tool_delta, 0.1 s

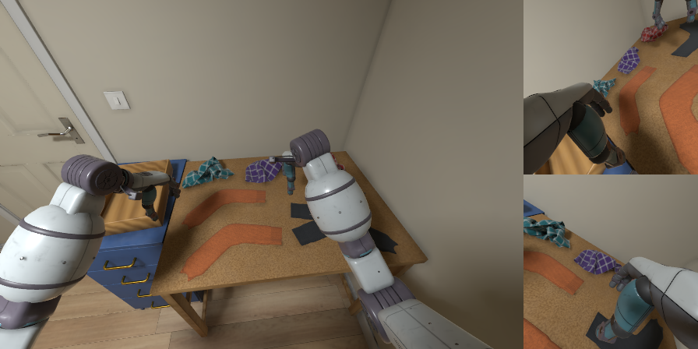R 104 518 555, 0 100 -1, -3 1 100, 86, tips 22 5 153, 30 110 154, 6 112 154. L -331 519 438, -2 100 -1, -30 -1 -95, 85, tips 22 -5 153, 30 -110 154, 6 -112 154. Base. Head -6 41. Camera 1506, 0 66 75, 100 0 0

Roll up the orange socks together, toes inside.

R532519522499500502491t500505500i500494500m500494500 L509481522500501510491t500495500i500506500m500506500 B500500500
